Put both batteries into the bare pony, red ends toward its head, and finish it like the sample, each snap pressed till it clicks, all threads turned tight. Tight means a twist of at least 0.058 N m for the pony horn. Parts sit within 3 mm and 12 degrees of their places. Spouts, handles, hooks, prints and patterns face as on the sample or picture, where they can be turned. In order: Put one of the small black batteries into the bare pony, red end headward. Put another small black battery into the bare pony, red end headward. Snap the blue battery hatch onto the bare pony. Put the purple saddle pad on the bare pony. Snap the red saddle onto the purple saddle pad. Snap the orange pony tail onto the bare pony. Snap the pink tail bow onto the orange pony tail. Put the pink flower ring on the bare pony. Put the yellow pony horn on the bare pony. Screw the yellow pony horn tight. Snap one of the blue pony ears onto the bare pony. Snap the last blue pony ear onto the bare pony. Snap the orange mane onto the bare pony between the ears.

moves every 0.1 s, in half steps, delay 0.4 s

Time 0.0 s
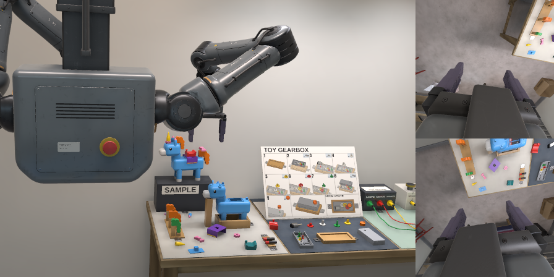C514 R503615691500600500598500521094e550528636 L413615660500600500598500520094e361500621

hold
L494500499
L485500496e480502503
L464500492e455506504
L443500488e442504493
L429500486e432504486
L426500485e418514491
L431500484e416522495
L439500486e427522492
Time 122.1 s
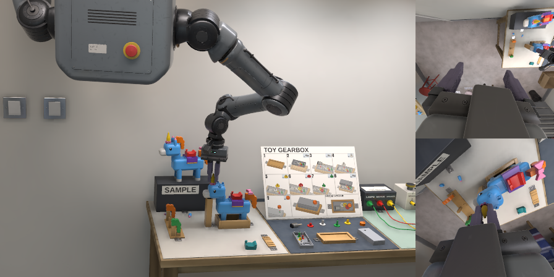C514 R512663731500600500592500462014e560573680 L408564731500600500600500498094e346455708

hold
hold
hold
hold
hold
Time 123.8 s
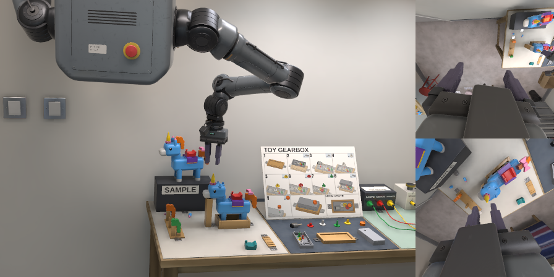C514 R509646733500600501599500490028e565557694 L408564731500600500600500498094e346455708

R475556518503398497500
R476556516503398497500
R477556515501398496500
R478558513502396494500
R478558513504396495500
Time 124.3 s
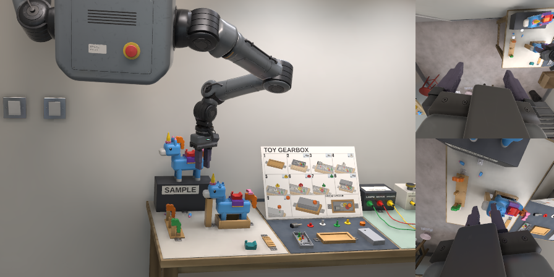C514 R500657739501600503565497576028e557560703 L408564731500600500600500498094e346455708

R484558510501398496500
R487560510502398494500
R487560510502398494500e464506530
R489560507501398493500e460504532
R492560506502402494500e458508528
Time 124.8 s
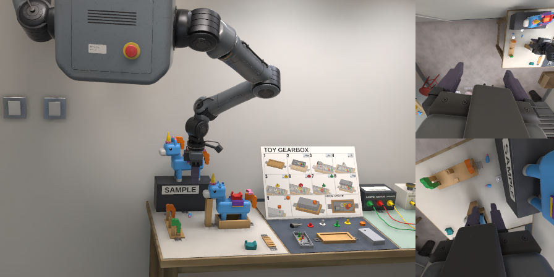C514 R493675743501600505465496594028e548565710 L408564731500600500600500498094e346455708

R495560503502420494500
R499554502501442496500
R499538502500468497500
R500522500
R498512499500498500500
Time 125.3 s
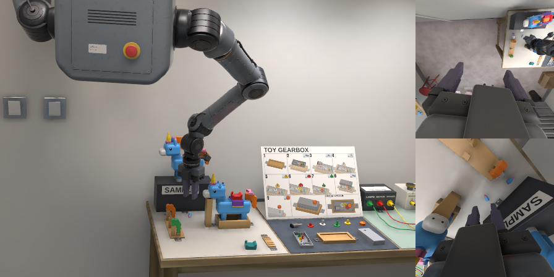C514 R491692745501600508405499531028e537568717 L408564731500600500600500498094e346455708

hold
R501502498
hold
hold
hold
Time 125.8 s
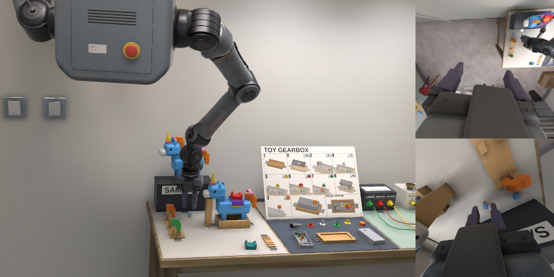C514 R490698745501600508401500516028e533571718 L408564731500600500600500498094e346455708

R500508500
R500518500
R500528500
R502534501
R500534500
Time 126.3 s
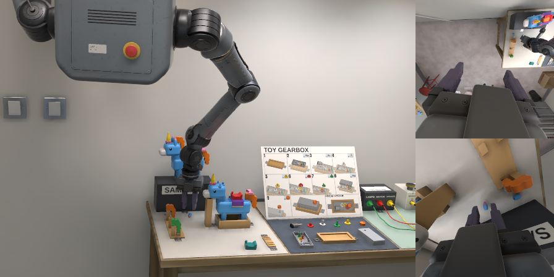C514 R491698745501600508401500517028e533571718 L408564731500600500600500498094e346455708

R501528498
R500518500
R502510501
R500504500
R500502500
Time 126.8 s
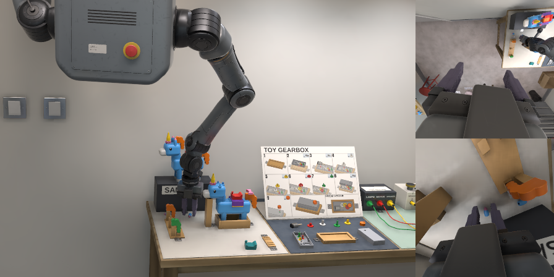C514 R491707745501600508401500516028e527576716 L408564731500600500600500498094e346455708

R500500500502502501472
hold
R500500500500500500500
hold
R500500500
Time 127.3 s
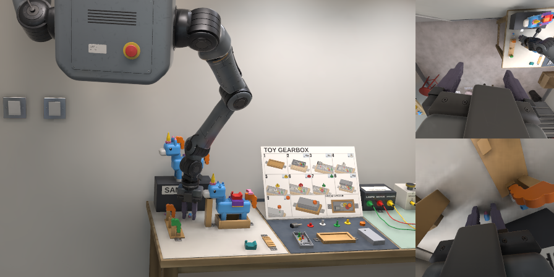C514 R491708745501600508401500517028e526577716 L408564731500600500600500498094e346455708

hold
hold
hold
R500486500
R500470503
R502450510500508506500
